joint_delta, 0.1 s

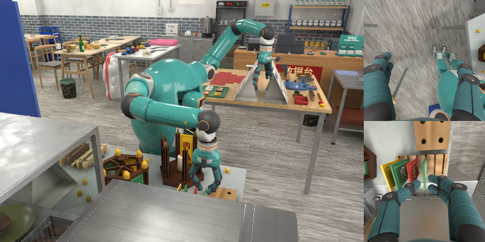R joints 88 67 -70 63 95 -92 -12, 569 -403 187, -1 0 -100, 88 47 -1, 14, tips 0 -16 146, 12 15 147, -12 15 146. L joints 5 136 21 109 -43 86 -60, 340 328 370, 0 0 -100, 0 -100 0, 126, tips 0 75 145, 12 -74 147, -12 -74 147. Torso joints 474. Base. Camera 1058 -1019 756, -64 66 -39, 72 70 0

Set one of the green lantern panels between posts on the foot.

R498501500503499504505501t500501499i500500500m500500500 B500500500
